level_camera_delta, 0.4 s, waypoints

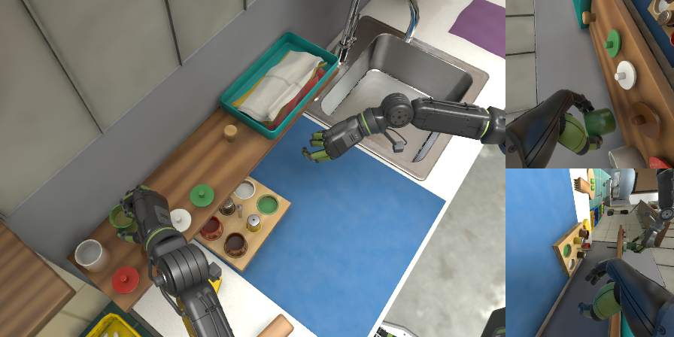R 162 862 542, -61 66 44, -58 0 -81, 43, tips 15 18 125, 24 75 125, 6 76 125, -10 40 66, -21 39 60. L -242 705 277, -82 55 14, -13 6 -99, 46, tips 15 -15 124, 24 -76 125, 6 -76 125, -10 -43 56, -22 -41 51. Base. Camera 1038, 0 88 48, 100 0 0

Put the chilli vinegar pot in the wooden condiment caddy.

R500500500500500500501t500500500i500500500m500500500r500500499l500500500 L649510480500503500485t501483497i499509498m500509498r500500500l501501501 B500500500
